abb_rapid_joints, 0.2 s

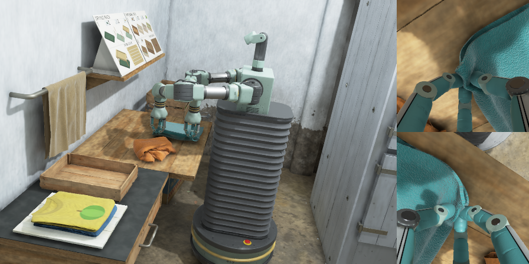R joints 85 -16 -97 92 -130 109 163, 330 163 852, 1 -9 -100, 0 100 -9, 3, tips 0 -19 145, 5 -1 147, -5 -1 147. L joints 93 35 -106 97 -112 83 -53, 518 165 851, 1 -9 -100, 0 -100 9, 7, tips 0 19 145, 7 -2 147, -9 -1 147. Torso joints 329. Base. Camera 107 2066 1593, 9 -93 -35, -98 -14 11
T_ROB_R: MoveAbsJ [84.7,-15.7,-97.0,92.1,-129.6,109.2,163.1], vmax, fine, tool0;
T_ROB_R: g_MoveTo 3.4;
T_ROB_R: Set_thumb [0.0,-19.4,145.1];
T_ROB_R: Set_index [4.7,-0.5,146.5];
T_ROB_R: Set_middle [-4.9,-0.9,147.0];
T_ROB_L: MoveAbsJ [92.7,35.5,-106.2,96.9,-111.6,83.3,-53.5], vmax, fine, tool0;
T_ROB_L: g_MoveTo 7.1;
T_ROB_L: Set_thumb [0.0,19.0,144.7];
T_ROB_L: Set_index [6.8,-1.5,146.8];
T_ROB_L: Set_middle [-8.7,-1.4,146.8];
Set_torso [329.4];
Set_base [0.0,0.0,0.0];

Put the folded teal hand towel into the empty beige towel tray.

T_ROB_R: MoveAbsJ [88.4,-13.6,-94.0,96.0,-127.7,111.4,163.5], vmax, fine, tool0;
T_ROB_R: g_MoveTo 29.5;
T_ROB_R: Set_thumb [0.0,4.0,132.3];
T_ROB_R: Set_index [-28.0,-15.7,116.4];
T_ROB_R: Set_middle [28.6,-16.4,115.6];
T_ROB_L: MoveAbsJ [96.2,34.3,-105.3,98.2,-110.7,86.2,-52.5], vmax, fine, tool0;
T_ROB_L: g_MoveTo 25.4;
T_ROB_L: Set_thumb [0.0,-3.8,131.7];
T_ROB_L: Set_index [-26.1,14.9,117.2];
T_ROB_L: Set_middle [25.8,14.9,117.3];
Set_base [-0.1,0.1,0.0];
